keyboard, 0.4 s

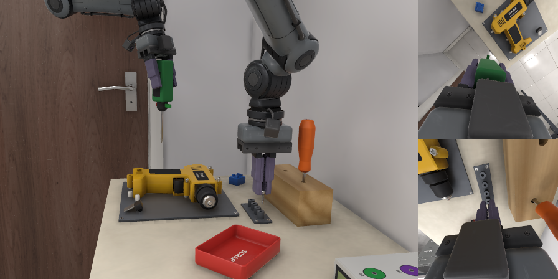R 108 237 738, 0 100 0, 98 0 18, 8. L -118 57 1047, 24 95 -22, -64 -1 -77, 46. Base. Camera 297, 0 19 98, 100 -2 0

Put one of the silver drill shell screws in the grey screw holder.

R> a2 f5 e1 x8 L> x9
